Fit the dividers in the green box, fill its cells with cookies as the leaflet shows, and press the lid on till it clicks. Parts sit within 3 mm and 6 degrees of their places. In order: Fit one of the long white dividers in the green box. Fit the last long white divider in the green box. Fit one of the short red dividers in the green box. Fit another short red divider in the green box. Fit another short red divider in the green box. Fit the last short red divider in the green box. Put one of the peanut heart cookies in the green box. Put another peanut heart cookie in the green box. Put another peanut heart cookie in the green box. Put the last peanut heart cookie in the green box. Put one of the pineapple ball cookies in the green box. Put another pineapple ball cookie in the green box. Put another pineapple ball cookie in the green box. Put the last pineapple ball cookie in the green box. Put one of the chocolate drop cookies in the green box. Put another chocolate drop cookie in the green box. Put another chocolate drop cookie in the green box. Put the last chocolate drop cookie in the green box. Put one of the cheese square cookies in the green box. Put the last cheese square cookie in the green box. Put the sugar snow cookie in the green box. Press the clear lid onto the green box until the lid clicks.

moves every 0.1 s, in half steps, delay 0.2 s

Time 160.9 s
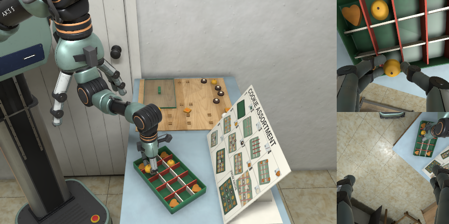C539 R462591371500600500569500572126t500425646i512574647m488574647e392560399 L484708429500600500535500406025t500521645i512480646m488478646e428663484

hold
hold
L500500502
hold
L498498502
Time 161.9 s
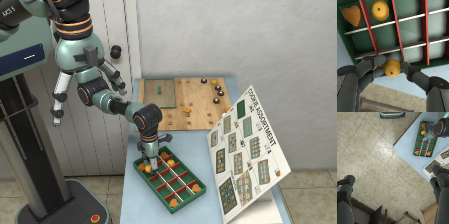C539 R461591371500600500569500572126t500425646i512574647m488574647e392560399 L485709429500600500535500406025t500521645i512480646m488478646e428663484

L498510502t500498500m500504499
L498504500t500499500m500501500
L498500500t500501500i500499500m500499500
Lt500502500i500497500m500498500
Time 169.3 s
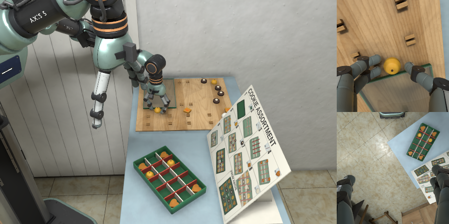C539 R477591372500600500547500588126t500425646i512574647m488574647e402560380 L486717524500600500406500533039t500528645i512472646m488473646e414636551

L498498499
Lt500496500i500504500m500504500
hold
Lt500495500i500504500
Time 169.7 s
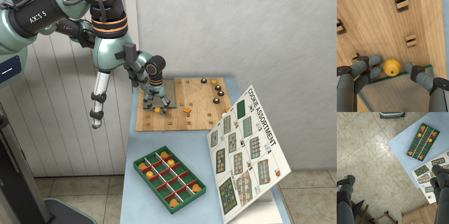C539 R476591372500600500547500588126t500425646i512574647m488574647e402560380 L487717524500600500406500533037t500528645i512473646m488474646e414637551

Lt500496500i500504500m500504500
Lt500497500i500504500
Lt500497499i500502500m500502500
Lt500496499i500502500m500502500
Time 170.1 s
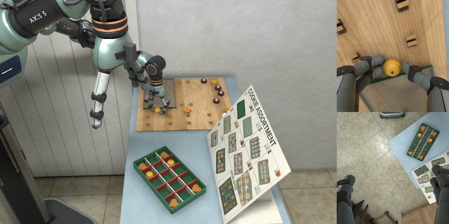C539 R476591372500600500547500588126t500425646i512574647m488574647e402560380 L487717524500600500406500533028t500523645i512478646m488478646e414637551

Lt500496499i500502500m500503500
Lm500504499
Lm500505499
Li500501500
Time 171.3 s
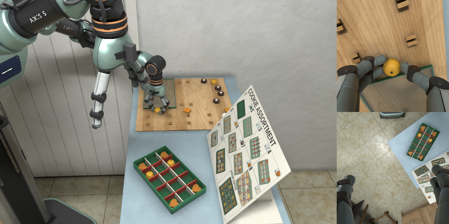C539 R476591372500600500547500588126t500425646i512574647m488574647e402560380 L487717524500600500406500533025t500521645i512481646m488478647e414637551

L496476499
L498454493
L499444475500504500500
L501452450500506500500
L504464420500510500500
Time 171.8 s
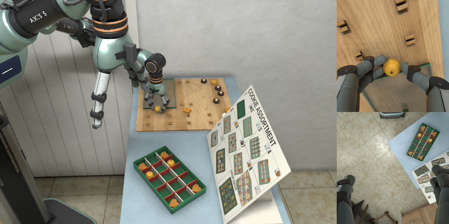C539 R477591372500600500547500588126t500425646i512574647m488574647e402560380 L487712523500600500406500533025t500521645i512481646m488478647e416632554

L507478397500512500500
L508488387500512500500
L509494383500512500500
L508498385500514500500
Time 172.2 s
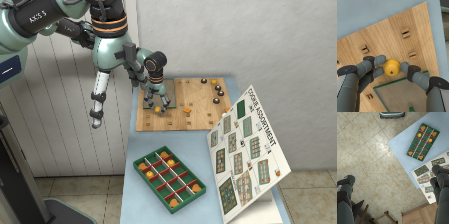C539 R476591372500600500547500588126t500425646i512574647m488574647e402560380 L488706506500600500408500540025t500521645i512481646m488478647e418646541

L506498387500514500500
L506498387500514500500
L506496387501514498500
L508498387503514499500
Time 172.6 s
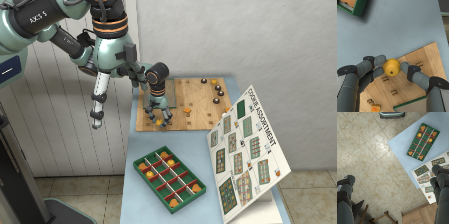C539 R477591372500600500547500588126t500425646i512574647m488574647e402560380 L490705482500600499413500548025t500521645i512481646m488478647e420659516

L507498383501514498500
L506498387500512500500
L507496389500512500500
L508496387501514498500
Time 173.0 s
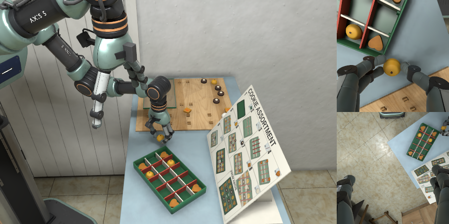C539 R477591372500600500547500588126t500425646i512574647m488574647e402560380 L492706459500600500418500557025t500521645i512481646m488478647e422662491

L508496385501514498500
L507498389500514500500
R492500500 L508498387498512499500
L505500389498512499500m500506499
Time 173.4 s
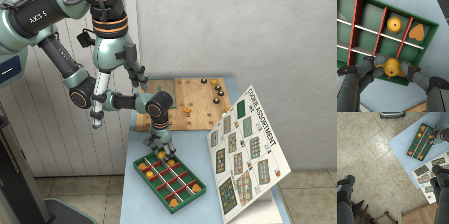C539 R477591372500600500547500588126t500425646i512574647m488574647e402560380 L494705433499600501424499565025t500521645i512481646m488478647e425657470

L505502395499512497500
L504508420501510498500
L502512446501508498500
L499508475498504499500
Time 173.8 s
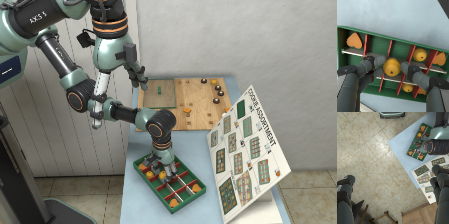C539 R477591372500600500547500588126t500425646i512574647m488574647e402560380 L496706413500600500430500571025t500521645i512481646m488478647e429647455

hold
hold
L497496501
L498500499
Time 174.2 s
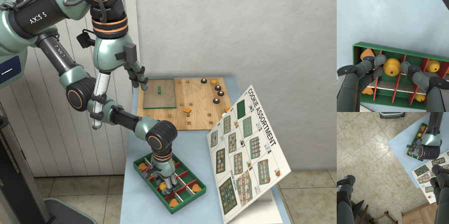C539 R477591372500600500547500588126t500425646i512574647m488574647e402560380 L496708408500600500431500573025t500521645i512481646m488478647e430644454

L498508499
L498516499
L497518501
L497512501m500504499
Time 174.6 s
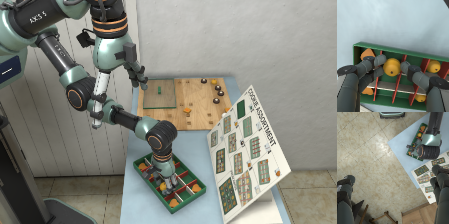C539 R477591372500600500547500588126t500425646i512574647m488574647e402560380 L496710408500600500431500573025t500521645i512481646m488478647e431644453

L497504501t500499500m500501500
Lt500501500i500499500m500499500
Lt500502500i500497500m500498500
Lt500504500i500496500m500497500
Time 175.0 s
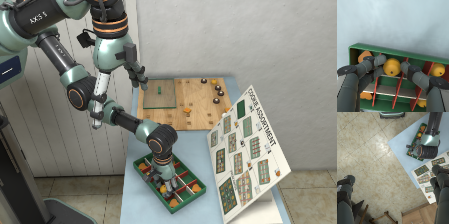C539 R477591372500600500547500588126t500425646i512574647m488574647e402560380 L496712408500600500431500573026t500522645i512481646m488477647e431643453

Lt500505500i500495500m500496500
Lt500508500i500491500m500492499
Lt500507500i500492500
Li500494500
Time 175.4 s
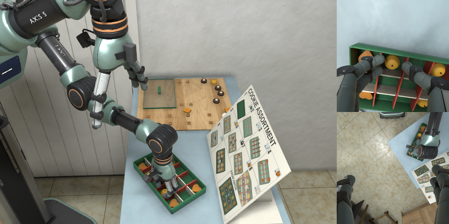C539 R477591372500600500547500588126t500425646i512574647m488574647e402560380 L496712408500600500431500573034t500526645i512477646m488474647e431643453

Lm500498500
hold
hold
L496478507t500499500i500501500m500501500
L497458518500498500500t500495500i500503500m500503500
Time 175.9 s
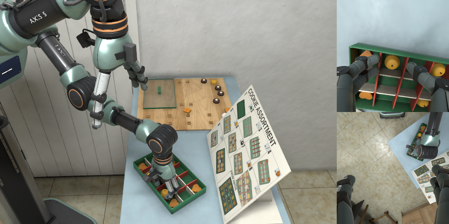C539 R477591372500600500547500588126t500425646i512574647m488574647e402560380 L496712408500600500431500573046t500532645i512469646m488468646e431643453

L497448545500494500500t500499500i500500501m500501500
L496452574500490500500t500496500i500503500m500503500
L496458599500488500500t500499500i500502500
L495464603500488500500t500497500
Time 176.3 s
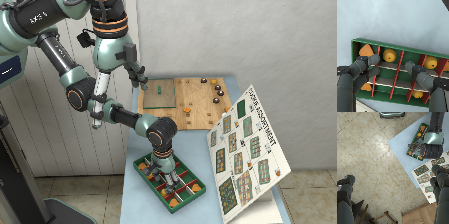C539 R477591372500600500547500588126t500425646i512574647m488574647e402560380 L496703416500600500429500570042t500529645i512471647m488470646e428649459

L496472587502490501500t500501500
L496480566502492501500t500501500
L498488533
hold
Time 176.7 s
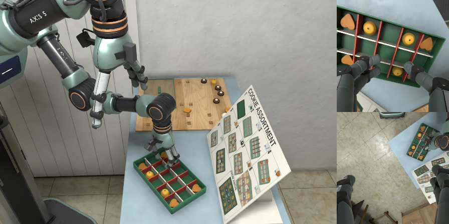C539 R477591373500600500547500588126t500425646i512574647m488574647e402560380 L496698433500600500424501565039t500528645i512472647m488472646e426656471

hold
L496498499
hold
B499506495
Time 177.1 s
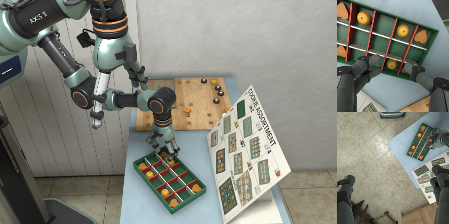C539 R477591372500600500547500588126t500425646i512574647m488574647e402560380 L496697435500600500424500564040t500529645i512472647m488472646e427656472

B496518486
B494532475
B492544466
B490554458
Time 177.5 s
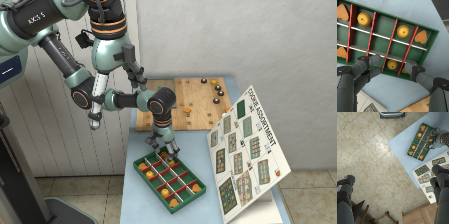C539 R475591371500600501550500587126t500425646i512574647m488574647e401560384 L496697434500600501425500566040t500529645i512472647m488472646e429656475

B489561453
B489565450
B489566449
B489564450
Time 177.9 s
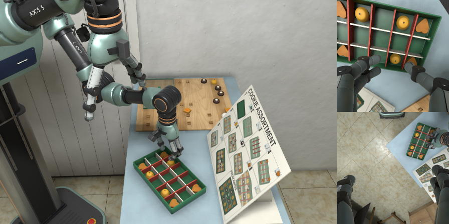C539 R473591380500600500561500579126t500425646i512574647m488574647e401560400 L502697439500600500435500576040t500529645i512472647m488472646e440656486

B490559453
B491553458
B492543466
B494530476
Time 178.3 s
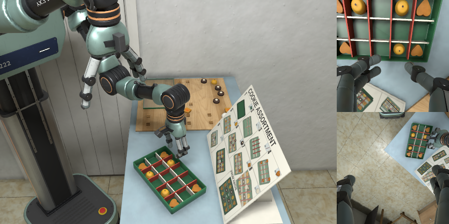C539 R471591386500600500570500571126t500425646i512574647m488574647e402560416 L508697441500600500445500583040t500529645i512472647m488472646e453656496

B497518486
hold
hold
hold
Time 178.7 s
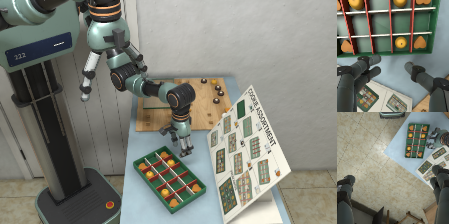C539 R471591389500600500575500567126t500425646i512574647m488574647e403560421 L511697442500600500450500587040t500529645i512472647m488472646e458656499

hold
hold
hold
hold
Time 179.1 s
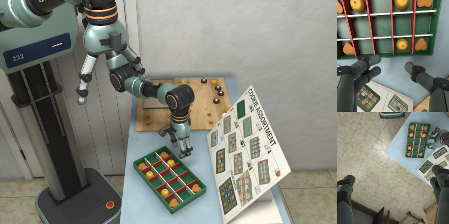C539 R470591387500600500575500567126t500425646i512574647m488574647e403560421 L510697440500600500450500587040t500529645i512472647m488472646e458656499

hold
hold
hold
hold
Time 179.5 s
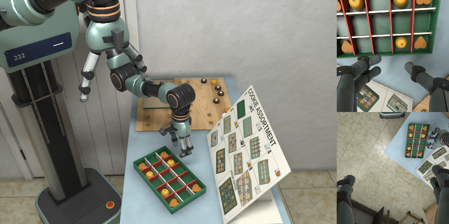C539 R471591389500600500575500567126t500425646i512574647m488574647e403560421 L510697441500600500450500587040t500529645i512472647m488472646e458656499

R492508504e500512498 L498506502e502506498
R492524504e500528498 L498522502e502522498
R492538504e500542498 L498536502e502536498
R492540502e500544498 L498538500e502538498
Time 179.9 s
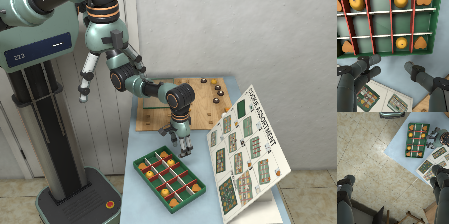C539 R471593388500600500575500567126t500425646i512574647m488574647e403562421 L510699441500600500450500587040t500529645i512472647m488472646e458658499

R494530502e500534498 L498528500e502528496
Re500518498
hold
hold
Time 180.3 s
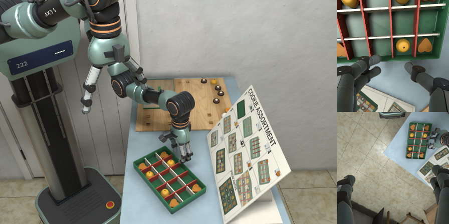C539 R471599388500600500575500567126t500425646i512574647m488574647e403569421 L511706441500600500450500587040t500529645i512472647m488472646e458664499

hold
hold
L507498520500498500500
L518498543500494500500
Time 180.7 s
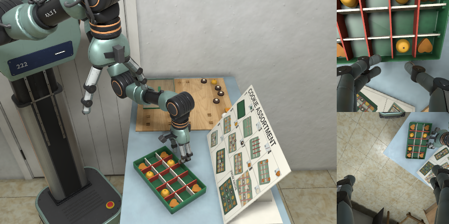C539 R471599389500600500575500567126t500425646i512574647m488574647e403569421 L510706441500600500450500587040t500529645i512472647m488472646e458664499

L532498573500490500500
L539498592500488500500
L543498602500486500500
L545498602500486500500
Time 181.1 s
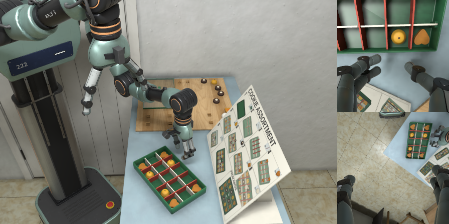C539 R471599388500600500575500567126t500425646i512574647m488574647e403569421 L515706451500600500446500584040t500529645i512472647m488472646e462666510

L545498602500486500500
L545498600500486500500
L543498600500486500500
L545496600500486500500
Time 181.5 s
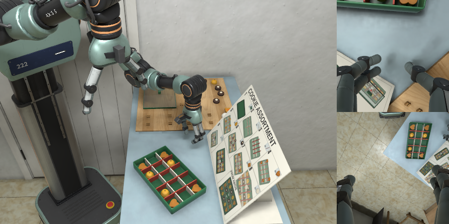C539 R471599389500600500575500567126t500425646i512574647m488574647e403569421 L526706475500600500437500578040t500529645i512472647m488472646e471665530

L543496600500488500500
L543498600500488500500
L545498602500486500500
L545498602500486500500
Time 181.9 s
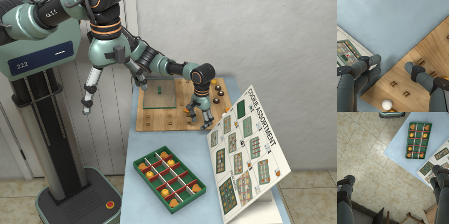C539 R471599389500600500575500567126t500425646i512574647m488574647e403569421 L535705493500600500431500572040t500529645i512472647m488472646e478657549

L545496602500486500500
L543496600500486500500
L543496602500486500500
L541498600500486500500
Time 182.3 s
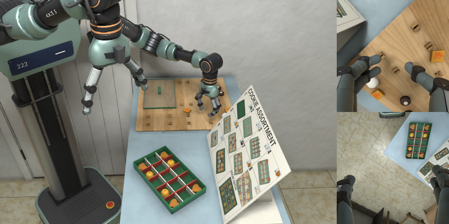C539 R471599389500600500575500567126t500425646i512574647m488574647e403569421 L546706516500600500423500564040t500529645i512472647m488472646e482646564

L537498602500486498500
L535496606502486498500
L531496605502488500500
L527496607500488500500
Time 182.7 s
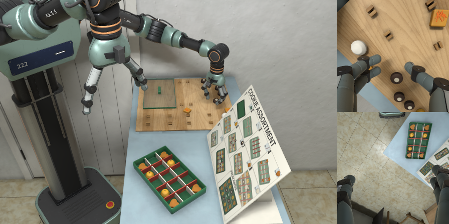C539 R471599389500600500575500567126t500425646i512574647m488574647e403569421 L555706537500600500417500556040t500529645i512472647m488472646e484636573

L519498607500486500500
L513496611500486500500
L507498612500486500500
L503498610500486498500
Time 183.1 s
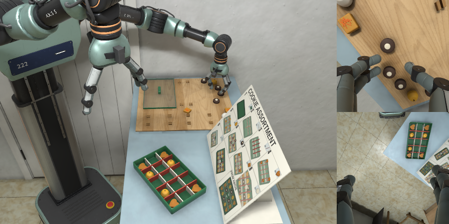C539 R471599388500600500575500567126t500425646i512574647m488574647e403569421 L560706557499600500413500549040t500529645i512472647m488472646e485628578

L499502608502486498500
L497508598502488500500
L496518576500492500500
L496522542500496500500
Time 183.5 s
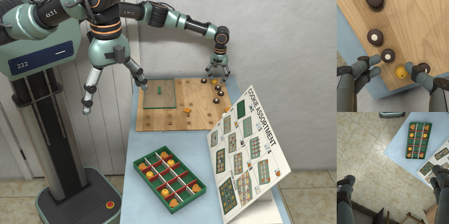C539 R471599389500600500575500567126t500425646i512574647m488574647e403569421 L562707582500600500408500539040t500529645i512472647m488472646e485625579

R492500500 L495516518
hold
hold
hold
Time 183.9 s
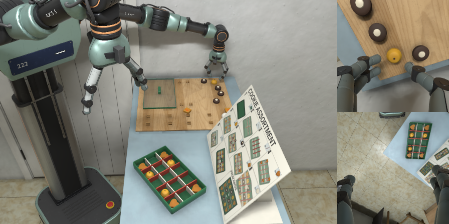C539 R471600388500600500575500567126t500425646i512574647m488574647e403568421 L562711588499600499407500537040t500529645i512472647m488472646e487628575

hold
L496496500
L496500500
L494510498
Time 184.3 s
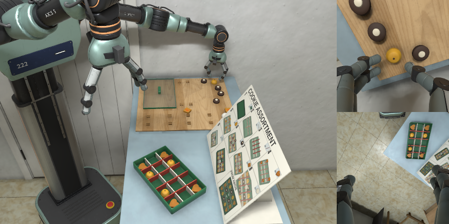C539 R471599388500600500575500567126t500425646i512574647m488574647e403568421 L562710588500600500407500537040t500529645i512472647m488472646e487628575

L494518498
L494522498
L494522498
L494516500
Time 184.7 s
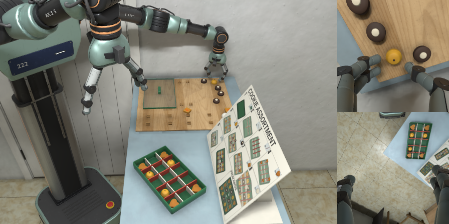C539 R471599388500600500575500567126t500425646i512574647m488574647e403568421 L562713588500600500407500537040t500529645i512472647m488472646e488631572

L494508500
hold
hold
hold
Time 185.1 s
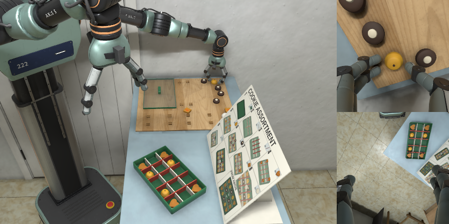C539 R471599388500600500575500567126t500425646i512574647m488574647e403568421 L562717588500600500407500537040t500529645i512472647m488472646e489632569

Lt500495500i500505500m500505500
hold
Lt500495500i500505500
Lt500496500i500504500m500505500
Li500502500m500502500
